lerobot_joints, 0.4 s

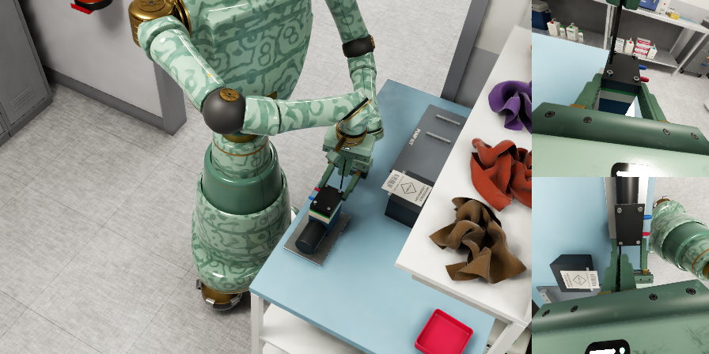R joints 90 6 -101 82 117 -93 -22, 446 21 203, -1 1 -100, -81 -59 0, 3. L joints 10 25 -37 94 101 -35 116, 425 18 102, 42 -87 -26, -90 -43 0, 56. Torso joints 432. Base. Camera 1093 -662 1296, -52 36 -77, 56 83 1
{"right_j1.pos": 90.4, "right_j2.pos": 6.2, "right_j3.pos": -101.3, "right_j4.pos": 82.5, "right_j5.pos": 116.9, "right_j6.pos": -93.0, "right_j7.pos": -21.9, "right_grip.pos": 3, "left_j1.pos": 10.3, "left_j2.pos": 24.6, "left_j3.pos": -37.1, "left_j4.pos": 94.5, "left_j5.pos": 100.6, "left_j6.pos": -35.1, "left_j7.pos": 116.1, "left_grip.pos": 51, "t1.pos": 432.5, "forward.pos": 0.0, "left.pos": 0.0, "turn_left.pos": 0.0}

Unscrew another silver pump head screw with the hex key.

{"right_j1.pos": 96.9, "right_j2.pos": 4.1, "right_j3.pos": -110.1, "right_j4.pos": 81.5, "right_j5.pos": 121.6, "right_j6.pos": -84.2, "right_j7.pos": 28.8, "right_grip.pos": 0, "left_j1.pos": 10.2, "left_j2.pos": 24.5, "left_j3.pos": -37.0, "left_j4.pos": 94.5, "left_j5.pos": 100.4, "left_j6.pos": -34.7, "left_j7.pos": 116.0, "left_grip.pos": 42, "t1.pos": 432.8, "forward.pos": 0.0, "left.pos": 0.1, "turn_left.pos": 0.0}
